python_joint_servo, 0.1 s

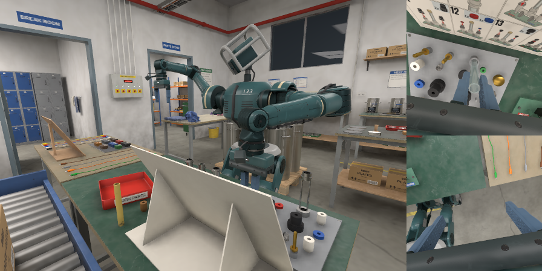R joints 24 130 -11 111 130 -92 9, 285 -437 363, 0 0 -100, 0 -100 0, 110. L joints 94 50 -101 78 -86 82 -152, 537 331 122, 0 -1 -100, 0 -100 1, 17. Torso joints 372. Base. Camera 984 591 395, -70 -68 -20, -70 72 -2
right.servo_j([0.420, 2.277, -0.199, 1.937, 2.276, -1.603, 0.152])
right.gripper.move(0.110)
left.servo_j([1.632, 0.871, -1.763, 1.362, -1.493, 1.432, -2.660])
left.gripper.move(0.017)
torso.move(0.372)
base.move(0.000, 0.000, 0.000)

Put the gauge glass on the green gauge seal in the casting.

left.servo_j([1.642, 0.872, -1.759, 1.364, -1.490, 1.444, -2.659])
left.gripper.move(0.010)
